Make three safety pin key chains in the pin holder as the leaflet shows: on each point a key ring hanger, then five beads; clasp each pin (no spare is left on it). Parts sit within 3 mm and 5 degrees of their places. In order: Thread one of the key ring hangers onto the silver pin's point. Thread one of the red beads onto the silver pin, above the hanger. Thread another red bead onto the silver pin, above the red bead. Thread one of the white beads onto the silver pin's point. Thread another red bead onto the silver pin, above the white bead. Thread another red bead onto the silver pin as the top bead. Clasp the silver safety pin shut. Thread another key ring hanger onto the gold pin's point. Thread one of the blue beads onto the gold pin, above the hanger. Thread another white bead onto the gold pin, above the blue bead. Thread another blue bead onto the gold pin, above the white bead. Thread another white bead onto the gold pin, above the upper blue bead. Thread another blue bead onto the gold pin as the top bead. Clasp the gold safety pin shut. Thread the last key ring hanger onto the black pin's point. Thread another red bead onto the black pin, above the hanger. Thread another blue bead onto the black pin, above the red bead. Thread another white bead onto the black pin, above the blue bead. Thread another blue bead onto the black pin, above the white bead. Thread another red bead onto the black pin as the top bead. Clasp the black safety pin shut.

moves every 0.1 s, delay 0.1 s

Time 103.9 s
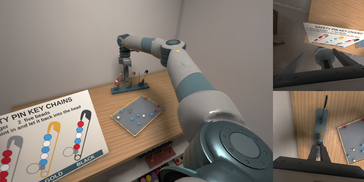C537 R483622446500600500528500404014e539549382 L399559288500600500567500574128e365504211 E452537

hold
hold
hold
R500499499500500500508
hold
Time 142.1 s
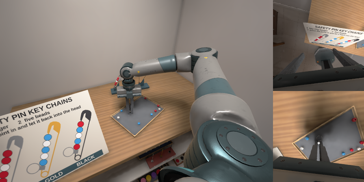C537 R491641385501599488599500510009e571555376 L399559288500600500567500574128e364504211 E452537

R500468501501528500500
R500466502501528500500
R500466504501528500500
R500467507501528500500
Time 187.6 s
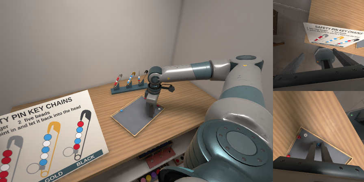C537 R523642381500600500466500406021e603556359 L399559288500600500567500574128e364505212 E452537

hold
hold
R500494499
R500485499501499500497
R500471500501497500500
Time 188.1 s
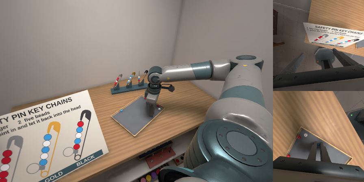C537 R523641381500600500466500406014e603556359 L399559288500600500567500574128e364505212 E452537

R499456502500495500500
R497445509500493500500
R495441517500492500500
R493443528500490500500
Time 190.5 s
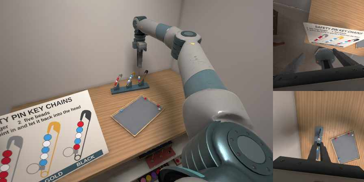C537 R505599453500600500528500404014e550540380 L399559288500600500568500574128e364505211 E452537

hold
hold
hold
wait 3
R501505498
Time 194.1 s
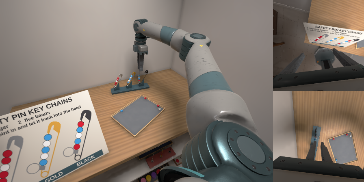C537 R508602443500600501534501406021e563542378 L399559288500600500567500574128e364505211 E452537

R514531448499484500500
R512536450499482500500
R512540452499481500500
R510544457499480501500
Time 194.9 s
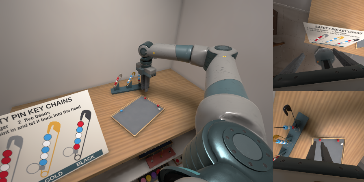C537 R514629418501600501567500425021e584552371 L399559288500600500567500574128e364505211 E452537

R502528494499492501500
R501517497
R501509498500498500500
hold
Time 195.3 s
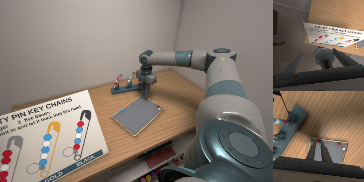C537 R515636417500600500572500430021e585554371 L399559288500600500567500574128e364505211 E452537

hold
hold
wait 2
R499506499
R499513499e494501504
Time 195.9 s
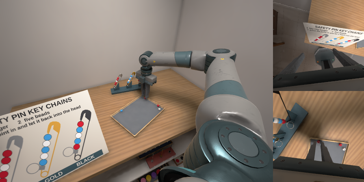C537 R515637417500600500572500431021e585554371 L399559288500600500567500574128e364505211 E452537

R499516499e494501504
R500513499e495501502
R500507498e497501502
R500503498e498500502
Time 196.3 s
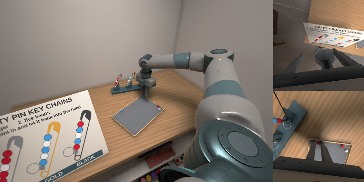C537 R514642417500600500572500431021e584555371 L399559288500600500567500574128e364505211 E452537

hold
hold
hold
R500498499500500500491
hold
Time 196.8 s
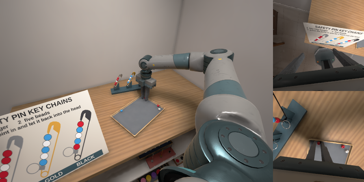C537 R514643417500600500572500431021e583555371 L399559288500600500567500574128e364505211 E452537

hold
hold
R500497499500500500497
R500490499500501500500
R500479499500503500500
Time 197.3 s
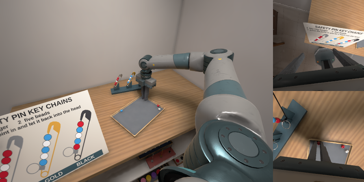C537 R514642417500600500572500430014e583554371 L399559288500600500567500574128e364505211 E452537

R499463500501506500500
R499449503501508500500
R497442509500511500500
R495440516500513500500
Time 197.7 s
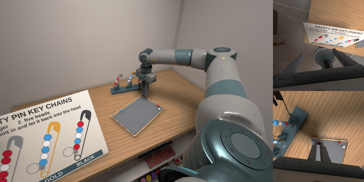C537 R514631418500600500568500426014e585553371 L399559288500600500567500574128e364505211 E452537

R492443525500515500500
R490447532500516500500
R488450538500517499500e463479513
R487454542500517499500
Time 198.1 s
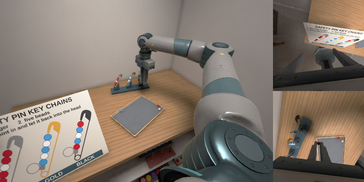C537 R511612428499600500553500415014e577547374 L399559288500600500567500574128e364505211 E452537

R486457545500517499500
R486462547501516500500
R486471547501514500500
R487480543501512500500
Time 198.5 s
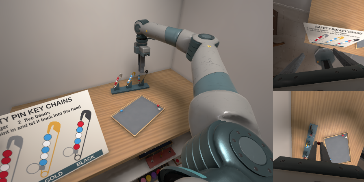C537 R507600441500600499538499408014e566542377 L399559288500600500567500574128e364505211 E452537

R490493533501509499500
R494503521502507499500
R497508510
R500507503
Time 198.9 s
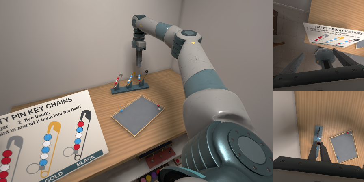C537 R504598452500600499528499404014e550540380 L399559288500600500567500574128e365505211 E452537

R500504500501500500500
hold
hold
hold
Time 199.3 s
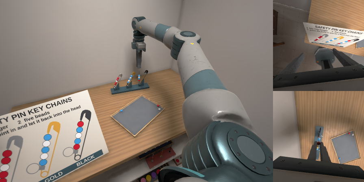C537 R504600453500600500528500404014e550540380 L399559288500600500568500574128e364505211 E452537

R500498498
hold
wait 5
R500505498
R499512497
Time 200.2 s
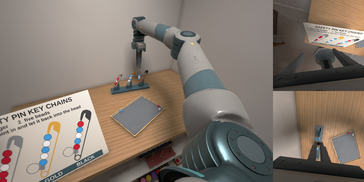C537 R504600452500600500528500404014e550540380 L399559288500600500567500574128e364505211 E452537

R500516497
R500515498
R500514498
R500514498
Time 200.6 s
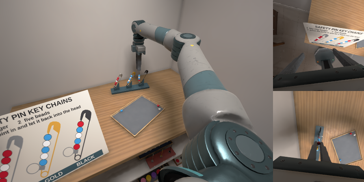C537 R504605452500600500528500404014e550542380 L399559288500600500567500574128e364505211 E452537

R500517498
R500519498
R500519498
R500515498
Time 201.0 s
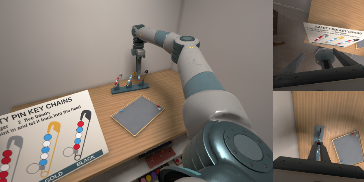C537 R504612452500600500528500404014e551545381 L399559288500600500567500574128e364505211 E452537

hold
hold
hold
hold
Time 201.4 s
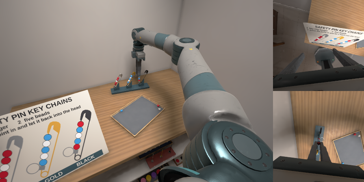C537 R504614452500600500528500404014e551547381 L399559288500600500567500574128e364505211 E452537

R500499498500500500506
hold
hold
R500498499
R499499498
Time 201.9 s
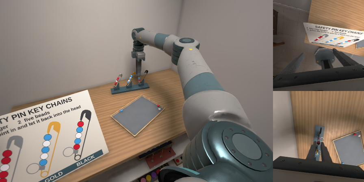C537 R504614452500600500528500404020e551547381 L399559288500600500567500574128e364505211 E452537

R495506497
R490512495
R490512495
R494507497500500500490
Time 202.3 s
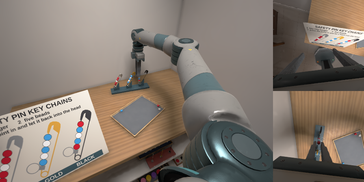C537 R502617452500600500528500404020e550548381 L399559288500600500567500574128e364505211 E452537

R501502499
R506500500
R512500500
R516501500
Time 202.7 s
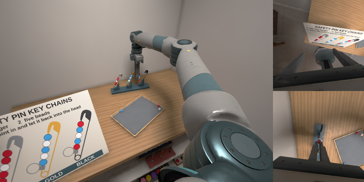C537 R502618452500600500528500404010e550548381 L399559288500600500567500574128e364505211 E452537

R518502500
R518504500
R517505500
R516506501
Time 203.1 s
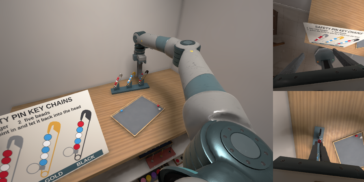C537 R506619452500600500528500404010e553549381 L399559288500600500567500574128e364505211 E452537

R513505501
R509504501
R505503502
R503501503
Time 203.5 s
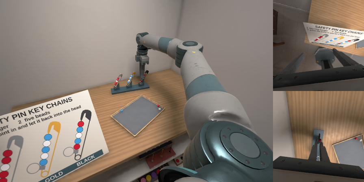C537 R510621453500600500528500404010e556550380 L399559288500600500567500574128e364505212 E452537

R501500503
R500500501
R499499500
R499499499
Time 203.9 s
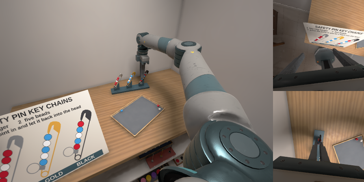C537 R510621454500600500528500404010e554550381 L399559288500600500567500574128e364505212 E452537

R499498498
R499498498
R499498498
R499498498
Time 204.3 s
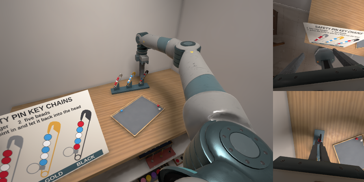C537 R510620454500600500528500404010e554550381 L399559288500600500567500574128e364505211 E452537

hold
R499498498500500500510
hold
R498498498
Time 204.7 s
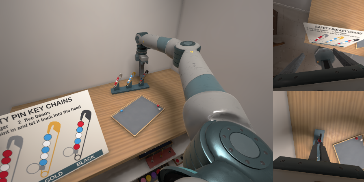C537 R509620454500600500528500404012e553550381 L399559288500600500567500574128e364505211 E452537

hold
hold
hold
R500498498
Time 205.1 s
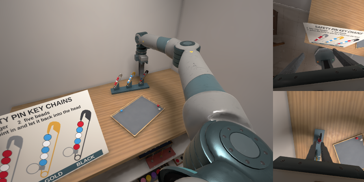C537 R509620454500600499528500404020e553550381 L399559288500600500567500574128e364505211 E452537

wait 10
R506499499
R510499500501500500500
R511499501
hold
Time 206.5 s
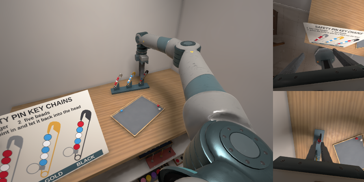C537 R510620454500600500528500404020e554550380 L399559288500600500567500574128e364505211 E452537

R502498499
hold
R499498498500500500491
R500498498
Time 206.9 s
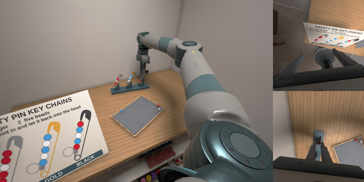C537 R511620454500600500528500404020e555550380 L399559288500600500568500574128e364505211 E452537

hold
R499498498
R498497497
R497497497
R497496497
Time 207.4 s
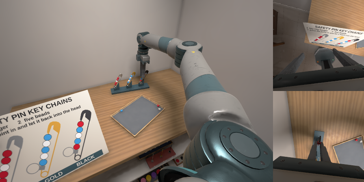C537 R511620454500600500528500404014e555550380 L399559288500600500567500574128e364505211 E452537

R497497498
R498498498
R499499498
R500500498500500500506
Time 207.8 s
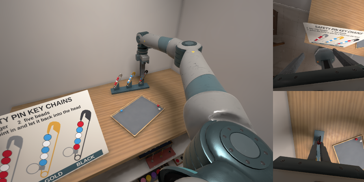C537 R510620454500600500528500404014e554549380 L399559288500600500567500574128e364505211 E452537

hold
hold
hold
hold
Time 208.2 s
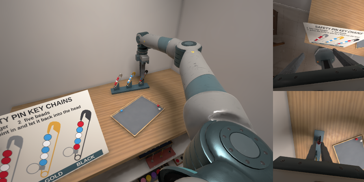C537 R510620454500600500528500404020e554550380 L399559288500600500567500574128e364505211 E452537

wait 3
R501489498
R501479498500500500540
R500464498
R500452498e491478500
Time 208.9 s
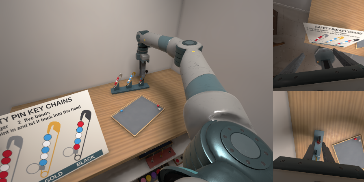C537 R511615454500600500528500404059e555548380 L399559288500600500567500574128e364505211 E452537

R500445498
R500442498
R500444498
R500449498
